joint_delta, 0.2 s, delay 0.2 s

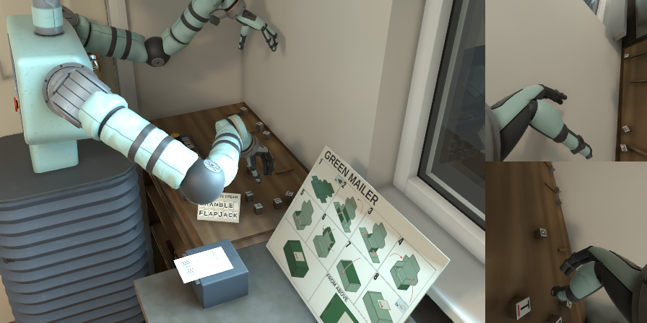R joints 46 54 -59 110 48 -70 54, 499 -186 70, 14 -23 -96, 85 53 0, 31, tips 12 18 105, 20 61 106, 6 61 105. L joints 66 15 -11 90 69 -123 40, 597 75 335, 18 12 -98, -81 58 -7, 81, tips 12 10 103, 20 -89 104, 5 -89 105. Torso joints 276. Base. Camera -43 -1314 933, 33 77 -55, 92 -39 0

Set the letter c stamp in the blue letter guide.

R533559461372555741200501t500500500 L500500500500501499500500t500500500i500500500m500499500 B500500500
